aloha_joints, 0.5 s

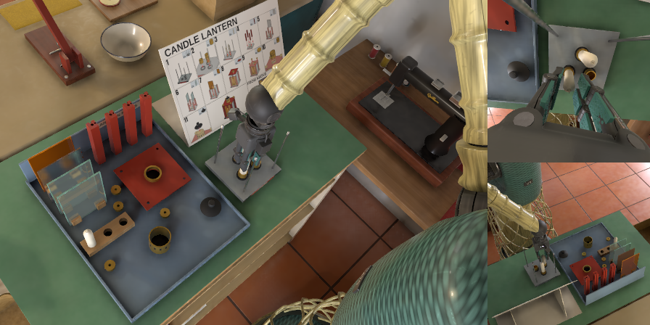R joints 136 24 21 128 -70 -34 87, 571 -179 113, -1 -1 -100, -35 -94 1, 29. Torso joints 724. Base. Camera 356 394 1056, 19 -50 -85, -79 -59 17
[2.376, 0.414, 0.375, 2.228, -1.214, -0.601, 1.511, 0.26, 0.724, 0.000, 0.000, 0.000]

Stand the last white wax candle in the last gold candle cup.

[2.412, 0.397, 0.533, 2.164, -1.058, -0.751, 1.413, 0.26, 0.724, 0.000, 0.000, 0.001]
